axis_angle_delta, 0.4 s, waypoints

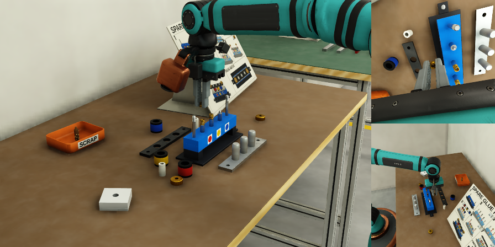R 562 -326 109, 0 1 -100, -97 24 0, 11. Camera 205 878 573, 29 -87 -39, -95 -31 -1

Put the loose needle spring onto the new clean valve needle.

position: -4.8 -0.7 0.0; rotation: -0.74 0.67 0.05 0.5; gripper: 0.8
